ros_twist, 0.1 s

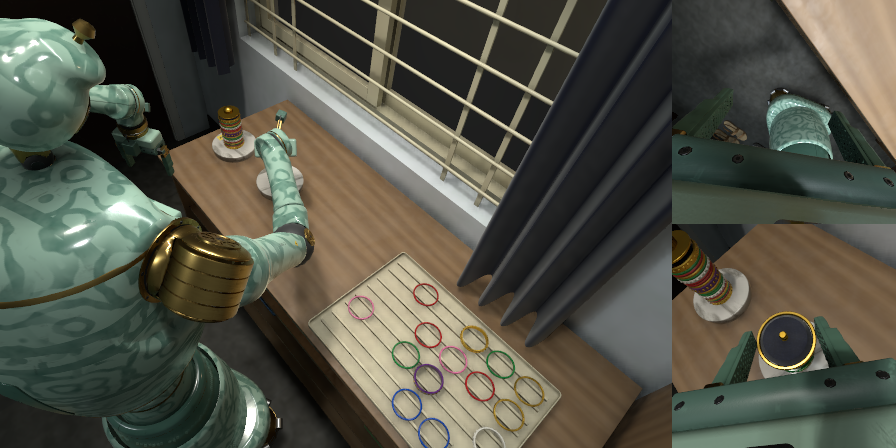R 658 17 153, 64 37 -68, 50 -87 0, 67. L 423 279 165, 1 0 -100, 17 -98 0, 110. Base. Camera -132 -501 980, 58 23 -78, 42 -90 5

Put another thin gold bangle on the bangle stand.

right_twist: {linear: {x: -0.001, y: 0.003, z: -0.095}, angular: {x: 0.00, y: 0.00, z: 0.00}}
right_gripper: {position: 0.064}
left_twist: {linear: {x: 0.000, y: 0.000, z: 0.000}, angular: {x: 0.00, y: 0.00, z: 0.00}}
left_gripper: {position: 0.110}
cmd_vel: {linear: {x: 0.000, y: 0.000}, angular: {z: 0.00}}
